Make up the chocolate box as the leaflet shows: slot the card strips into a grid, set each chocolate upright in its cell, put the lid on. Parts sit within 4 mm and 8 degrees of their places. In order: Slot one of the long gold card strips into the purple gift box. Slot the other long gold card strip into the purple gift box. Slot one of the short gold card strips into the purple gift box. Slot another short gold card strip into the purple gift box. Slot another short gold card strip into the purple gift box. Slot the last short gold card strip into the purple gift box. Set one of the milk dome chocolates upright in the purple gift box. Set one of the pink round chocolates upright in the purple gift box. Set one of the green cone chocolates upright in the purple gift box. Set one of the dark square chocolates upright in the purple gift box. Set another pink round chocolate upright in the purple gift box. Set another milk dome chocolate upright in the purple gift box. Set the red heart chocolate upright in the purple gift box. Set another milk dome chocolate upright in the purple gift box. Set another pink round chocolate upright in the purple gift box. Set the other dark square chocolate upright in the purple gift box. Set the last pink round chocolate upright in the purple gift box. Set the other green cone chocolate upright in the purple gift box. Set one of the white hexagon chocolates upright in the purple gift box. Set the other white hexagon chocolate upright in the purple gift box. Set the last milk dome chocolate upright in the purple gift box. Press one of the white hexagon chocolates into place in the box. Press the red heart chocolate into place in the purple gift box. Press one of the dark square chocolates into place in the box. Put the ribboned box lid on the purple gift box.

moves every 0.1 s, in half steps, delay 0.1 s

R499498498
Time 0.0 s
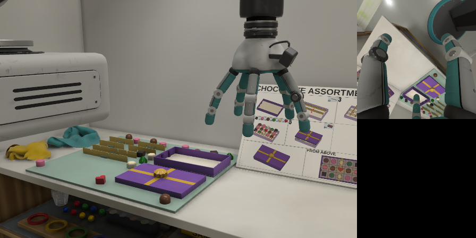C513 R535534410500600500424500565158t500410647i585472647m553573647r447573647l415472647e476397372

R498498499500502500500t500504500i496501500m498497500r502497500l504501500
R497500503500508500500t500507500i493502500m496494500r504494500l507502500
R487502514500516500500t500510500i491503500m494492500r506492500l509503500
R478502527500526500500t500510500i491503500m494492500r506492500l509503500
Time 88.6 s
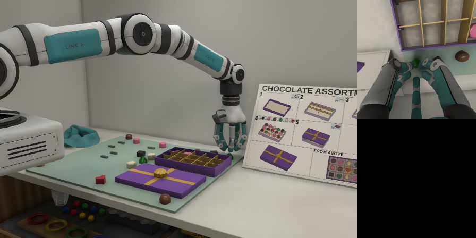C513 R542587535500600500501500600023t500481647i519494647m511516647r488516647l482494647e468493472

Rt500505500i494502500m497495500r503496500l506502500
Rt500505499i494502499m496495499r503496499l506502499
Rt500505500i493502499m496495499r503495500l506503499
Rt500505500i494502499m496495499r503496500l506502499
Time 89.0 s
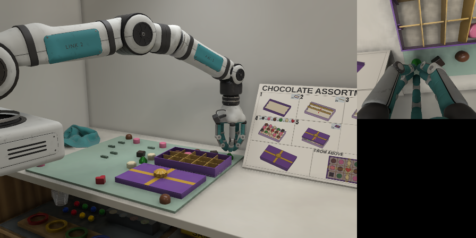C513 R542587535500600500501500600011t500487646i512496647m507510647r492512647l488496647e468493472

Rt500505500i494502501m497495500r503496500l506502501
Rt500506499i492502501m496494501r504495499l508502501
Rt500507499m496493501r505493501
Rt500505498i492502498m495493499r506492500
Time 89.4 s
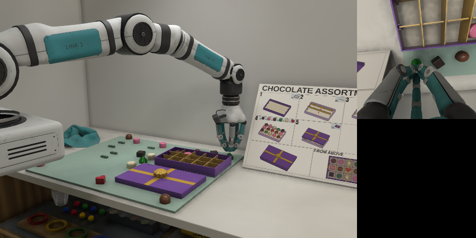C513 R542587535500600500501500600007t500489648i510497650m506509649r493510648l490497650e468493472

Rt500508496i488504495m493489495r506492494l512504495
Rt500509495i488504494r506491492
Rm493490494
Rr506492494
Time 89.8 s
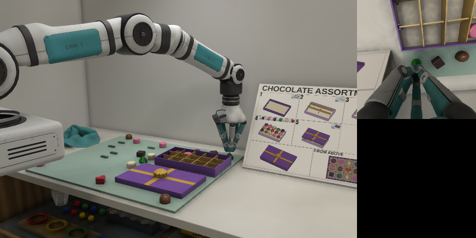C513 R542587535500600500501500600005t500489649i509497651m505508651r493509650l492497651e468493472

Rt500508496i490504495m493490495l510504495
Rt500502497i496502498m497495498r503497496l504502498
Rt500490498i509498498m504506498r497506497l491498498
Rt500485499i517495496m509513497r492513499l483495498
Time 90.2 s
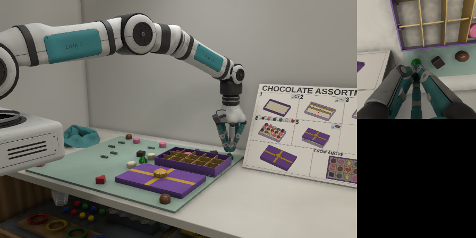C513 R542587535500600500501500600008t500486648i510496651m505508651r492511648l491498651e468493472

R498494499t500487499i517496498m509514496r493511499l482495497
R498488499t500491499i513496497m508511497l486496497
R499482498t500496499r497503499l493498498
R499480496t500499500i503499499
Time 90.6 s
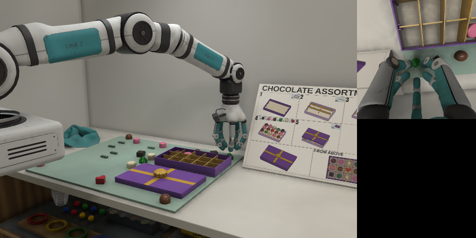C513 R542585535500600500501500600035t500473646i525492647m513520647r486521647l476493647e468492472

R499480496i501500500m502501500l499499500
hold
Rl500499500
R499498498
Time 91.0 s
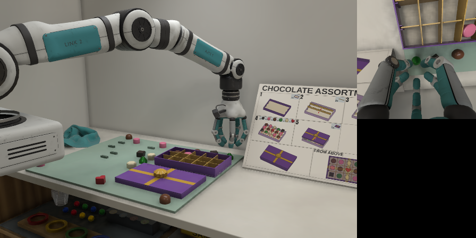C513 R542582535500600500501500600038t500473647i526492646m515522647r484522646l475492646e467490472

Rl500499501
hold
R499506496
R497514497
R498518499
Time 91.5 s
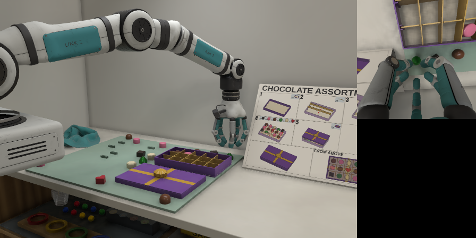C513 R542584535500600500501500600038t500473647i526492646m515522647r484522646l474491647e468491472

R499516498500502500500t500502500i499500500m499499500r500499500l503501499
R499510498t500505500i496501500m497496500r502496500l506502499
Rt500505500i496501500
R498498499502498499500t500505500i495501500m497496500r503496500l505502500
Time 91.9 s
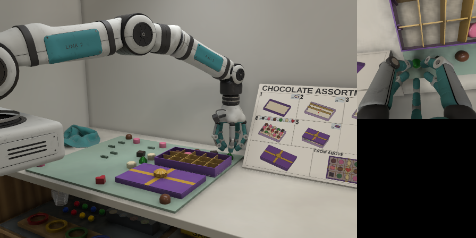C513 R542587535500600500502500600033t500476647i524492646m514520647r485520647l478493647e468493472

Rt500505500i495501500m497496500r503496500l504502500
Rt500505500i495501500m497496500r503496500l504502500
Rt500505500i495502500m497495500r503496500l505502500
Rt500505500i495502500m497495500r503496500l505501500
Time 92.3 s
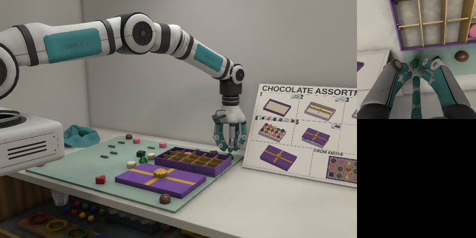C513 R542587535500600501501499600022t500482647i520493647m511516647r488516647l482494647e468492472

Rt500505500i495502500m497495500r503496500l505501500
Rt500505500i495502500m497495500r503496500l505501500
Rt500506500i495502500m496495500r503496500l505502500
Rt500506500i495502500m496495500r504495500l506502500
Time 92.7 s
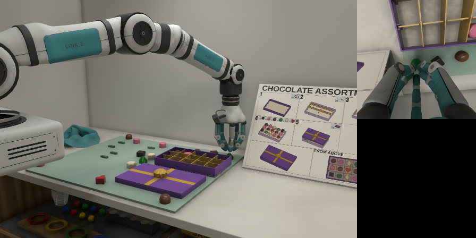C513 R542587535500600501501499600009t500488647i513496647m507510647r492511647l488496647e468492472

Rt500506499i494502499m495494501r504495499l507502500
Rt500506499i492502500m495494501r505493501l508502501
Ri491503501r506492501l508502500
Rt500508496i492502495m493491496r506492494l512503496
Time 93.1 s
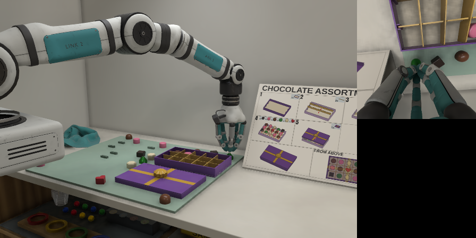C513 R542587535500600501501499600005t500491649i512497649m506508651r493510650l490497651e468492472

Rt500508496i492502493m494491495
Rr505493493l510503495
Rt500507496i491503494m495492495r505492494l511503495
Rm495492496r506491495l511503495
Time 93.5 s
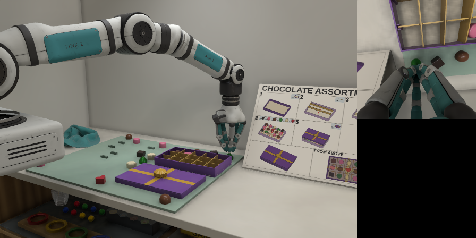C513 R542587535500600501501499600002t500492649i511496649m504506651r493510649l491498651e468492472

Rt500507496
R499496496m494491495r507491494l511504495
R499490496i491503495
R495482495
